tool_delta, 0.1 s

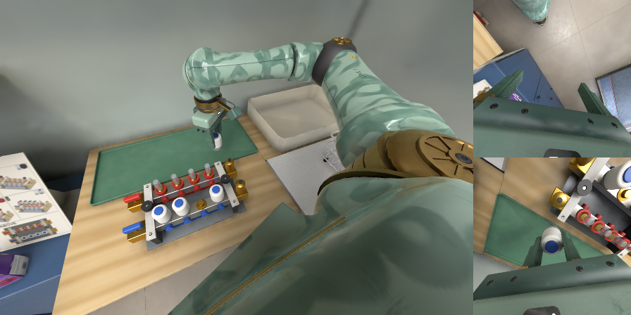R -68 357 374, 2 100 1, -38 2 -92, 36. L -446 286 -274, -1 100 0, -31 0 -95, 110. Base. Head -42 50. Camera 1409, 0 77 64, 100 0 0

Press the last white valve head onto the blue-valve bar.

R509552483499501500494 L500500500
